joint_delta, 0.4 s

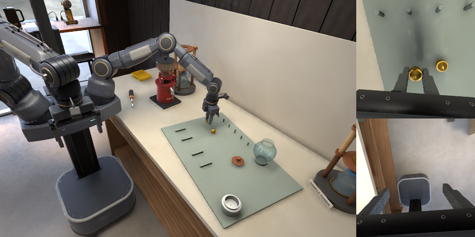R joints -33 38 -14 75 -11 76 25, 510 -58 318, 0 0 -100, 0 -100 0, 110. L joints 49 52 8 60 -24 56 36, 449 608 55, -1 0 -100, 94 -35 0, 26. Torso joints 578. Base. Camera 1094 -131 781, -62 50 -60, 60 80 4

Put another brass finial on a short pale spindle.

R500500500501500499500500 L518454504538502502566474 B500500500
